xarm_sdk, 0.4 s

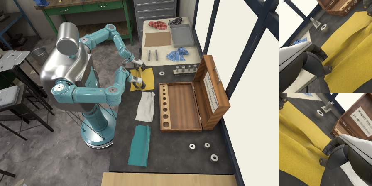R 496 53 13, 3 0 -100, 100 2 3, 18, tips 16 35 122, 20 66 123, 4 71 124. L 489 256 13, 3 0 -100, -100 -3 -3, 23, tips 15 -32 122, 21 -68 124, 4 -72 124. Base. Camera 675 -815 1005, -13 63 -77, 99 6 -12
right.set_servo_cartesian([496.2, 52.6, 13.5, 178.3, -0.1, 91.3])
right.set_gripper_position(161)
right.move_thumb(15.7, 34.9, 121.5)
right.move_index(20.4, 65.5, 123.5)
right.move_middle(4.0, 70.8, 123.7)
left.set_servo_cartesian([489.3, 256.3, 13.5, -178.2, 0.0, -88.5])
left.set_gripper_position(203)
left.move_thumb(15.4, -32.4, 122.2)
left.move_index(21.0, -68.5, 123.8)
left.move_middle(4.3, -72.3, 124.1)
base.move(0.0, 0.0, 0.0)

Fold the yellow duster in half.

right.set_servo_cartesian([497.8, 52.4, 9.7, 177.3, -0.2, 91.2])
right.set_gripper_position(0)
right.move_thumb(18.1, 56.0, 114.6)
right.move_index(19.9, 50.5, 119.5)
right.move_middle(4.0, 58.8, 121.6)
left.set_servo_cartesian([490.9, 257.0, 9.8, -177.4, -0.1, -88.5])
left.set_gripper_position(0)
left.move_thumb(18.0, -57.2, 114.2)
left.move_index(20.3, -50.9, 120.3)
left.move_middle(4.4, -59.5, 121.4)
base.move(0.4, 0.0, 0.0)
